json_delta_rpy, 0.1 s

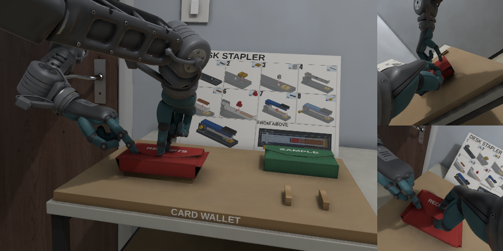R 285 -125 76, -18 -3 -98, 13 99 -5, 17, tips 15 26 124, 15 71 126, 6 44 75, -10 41 66. L 166 -93 41, 35 -6 -93, -92 14 -36, 0, tips 32 -78 95, 29 -111 121, 5 -40 63, -10 -38 59. Base. Camera 362 -854 276, -4 98 -21, 100 5 4

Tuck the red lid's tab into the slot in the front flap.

{"right": {"position": {"x": -0.9, "y": -4.1, "z": -0.6}, "rotation": {"roll": -1.5, "pitch": 0.3, "yaw": -0.1}}}
